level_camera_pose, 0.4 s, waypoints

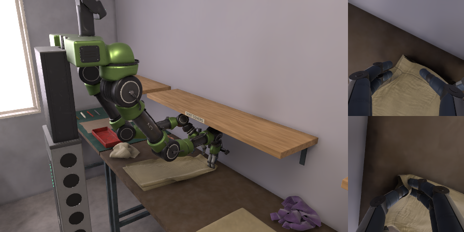R 231 802 1420, -9 100 2, -52 -3 -85, 0, tips 0 0 143, 12 12 144, -12 11 146. L 151 773 1536, 21 96 20, 80 -5 -60, 56, tips 0 37 145, 12 -36 147, -12 -36 147. Base. Camera 1607, 0 33 94, 100 0 0
R558700605491600502448497415000t500500500i500500500m500500500 L538693634521596520580495440056t500500500i500500500m500500500 B500500500

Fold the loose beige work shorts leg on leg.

Rt500518489i500490496m500481491 L537693635525594523568500427056m500499499
